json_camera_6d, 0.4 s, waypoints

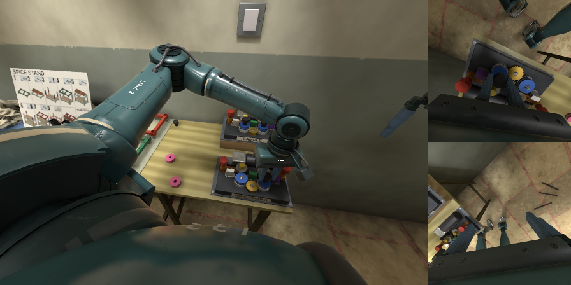R 458 -1 313, 0 72 69, 81 40 -42, 110. L 167 104 448, 0 72 69, -100 2 -2, 28. Base. Camera 479, 0 -72 -69
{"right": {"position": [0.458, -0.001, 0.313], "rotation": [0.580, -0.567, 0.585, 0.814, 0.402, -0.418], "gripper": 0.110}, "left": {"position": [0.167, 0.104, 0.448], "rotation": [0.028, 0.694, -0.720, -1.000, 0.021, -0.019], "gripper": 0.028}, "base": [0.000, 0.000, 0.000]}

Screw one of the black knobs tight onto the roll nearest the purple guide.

{"right": {"position": [0.458, -0.001, 0.313], "rotation": [0.580, -0.566, 0.585, 0.814, 0.402, -0.418], "gripper": 0.110}, "left": {"position": [0.167, 0.106, 0.448], "rotation": [-0.777, 0.435, -0.456, -0.630, -0.542, 0.556], "gripper": 0.022}, "base": [0.000, 0.000, 0.000]}
